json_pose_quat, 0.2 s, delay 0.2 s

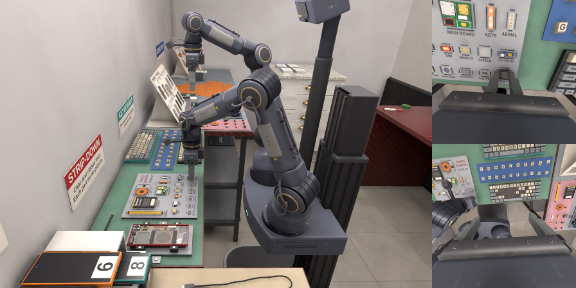R 395 -207 325, 0 0 -100, 0 -100 0, 110. L 393 -9 23, 0 0 -100, 0 -100 0, 22. Base. Camera 355 907 604, -5 -90 -44, -100 4 3
{"right": {"position": [0.395, -0.207, 0.325], "rotation": [0.001, -1.000, 0.001, 0.001], "gripper": 0.110}, "left": {"position": [0.393, -0.009, 0.023], "rotation": [0.000, -1.000, 0.001, 0.000], "gripper": 0.022}, "base": [0.000, 0.000, 0.000]}

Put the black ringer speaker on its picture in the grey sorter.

{"right": {"rotation": [0.000, -1.000, 0.001, 0.000]}, "left": {"gripper": 0.027}}
